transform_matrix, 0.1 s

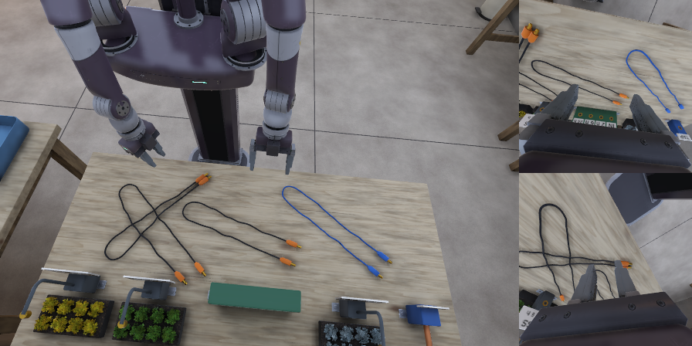R 319 -59 149, 6 19 -98, -91 40 3, 34. L 325 296 183, 34 0 -94, 0 100 0, 94. Base. Camera 710 277 891, -45 -1 -89, -11 99 4
right matrix: -0.401 -0.914 0.057 0.319 -0.895 0.405 0.189 -0.059 -0.195 0.025 -0.980 0.149; gripper: 0.034
left matrix: -0.940 0.004 0.341 0.325 0.003 1.000 -0.003 0.296 -0.341 -0.002 -0.940 0.183; gripper: 0.094
base: 0.000 0.000 0.000

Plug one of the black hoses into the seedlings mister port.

right matrix: -0.055 -0.998 0.020 0.329 -0.969 0.058 0.238 -0.031 -0.239 -0.007 -0.971 0.134
left matrix: -0.940 0.004 0.341 0.326 0.003 1.000 -0.004 0.297 -0.341 -0.002 -0.940 0.183
